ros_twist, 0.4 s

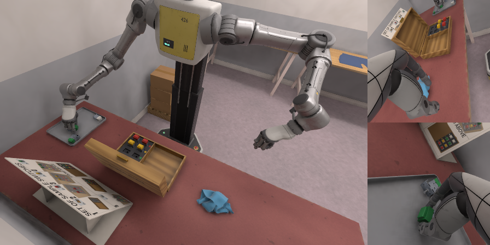R 589 -428 23, 8 -11 -99, 79 61 0, 15, tips 15 28 134, 17 71 135, 7 47 80, -11 44 70. L 336 588 262, 0 -1 -100, -56 83 -1, 21, tips 14 -25 134, 17 -76 136, 7 -47 80, -11 -44 71. Base. Camera 931 428 847, -65 -26 -71, -46 88 10

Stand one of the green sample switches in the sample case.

right_twist: {linear: {x: -0.001, y: 0.004, z: 0.126}, angular: {x: -0.01, y: 0.00, z: 0.02}}
right_gripper: {position: 0.013}
right_thumb: {thumb_x: 0.000, thumb_y: 0.000, thumb_z: 0.000}
right_index: {index_x: 0.000, index_y: 0.000, index_z: 0.000}
right_middle: {middle_x: 0.000, middle_y: 0.000, middle_z: 0.000}
right_ring: {ring_x: 0.000, ring_y: 0.000, ring_z: -0.002}
left_twist: {linear: {x: 0.000, y: 0.000, z: 0.000}, angular: {x: 0.00, y: 0.00, z: 0.00}}
left_gripper: {position: 0.021}
left_thumb: {thumb_x: 0.000, thumb_y: 0.000, thumb_z: 0.000}
left_index: {index_x: 0.000, index_y: 0.000, index_z: 0.000}
left_middle: {middle_x: 0.000, middle_y: 0.000, middle_z: 0.000}
left_ring: {ring_x: 0.000, ring_y: 0.000, ring_z: 0.000}
cmd_vel: {linear: {x: 0.000, y: 0.000}, angular: {z: 0.000}}
